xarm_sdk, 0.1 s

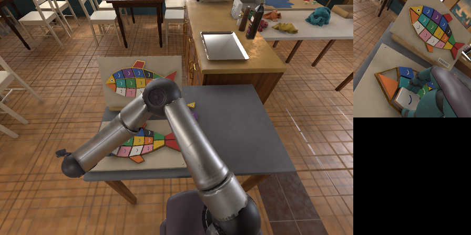R 370 429 45, 19 -5 -98, 95 -25 19, 35, tips 13 20 125, 24 69 125, 6 71 125, -11 43 56, -22 41 51. Base. Head -3 52. Camera 17 152 704, 62 -3 -79, -5 -100 0
arm.set_servo_cartesian([369.7, 428.8, 45.3, 168.9, 0.3, 75.4])
arm.set_gripper_position(307)
arm.move_thumb(13.4, 20.2, 124.5)
arm.move_index(24.0, 68.7, 125.3)
arm.move_middle(6.1, 71.1, 125.1)
arm.move_ring(-10.6, 42.7, 56.1)
arm.move_little(-22.0, 41.4, 50.9)
base.move(0.0, 0.0, 0.0)
head.move(-2.8, 51.7)

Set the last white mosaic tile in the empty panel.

arm.set_servo_cartesian([370.5, 428.7, 37.3, 168.8, 0.3, 75.4])
arm.set_gripper_position(177)
arm.move_thumb(13.4, 24.2, 124.5)
arm.move_index(24.0, 67.7, 125.3)
arm.move_middle(6.1, 69.1, 125.1)
arm.move_ring(-10.8, 42.9, 56.0)
arm.move_little(-21.6, 41.4, 50.8)
base.move(0.0, -0.1, 0.0)
head.move(-3.0, 51.7)
